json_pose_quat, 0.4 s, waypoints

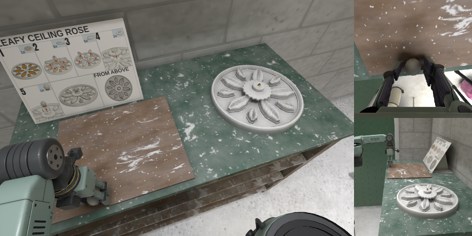R 476 343 38, 0 0 -100, -12 -99 0, 52. Base. Camera 296 145 553, 57 -15 -80, -29 -96 -2
{"arm": {"position": [0.476, 0.343, 0.038], "rotation": [0.001, -0.998, 0.060, 0.000], "gripper": 0.052}, "base": [0.000, 0.000, 0.000]}

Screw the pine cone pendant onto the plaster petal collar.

{"arm": {"gripper": 0.001}}
